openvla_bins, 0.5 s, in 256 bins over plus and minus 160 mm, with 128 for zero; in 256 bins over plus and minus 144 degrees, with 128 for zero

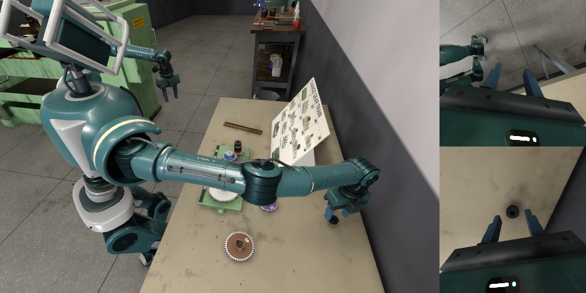R 380 222 708, 3 75 66, 99 -13 10, 50. L -255 -258 1147, 3 75 66, 77 -44 46, 46. Base. Camera 687, -3 -75 -66

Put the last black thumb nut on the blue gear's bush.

129 143 140 128 129 129 116 128 128 128 128 128 128 108 128 128 128
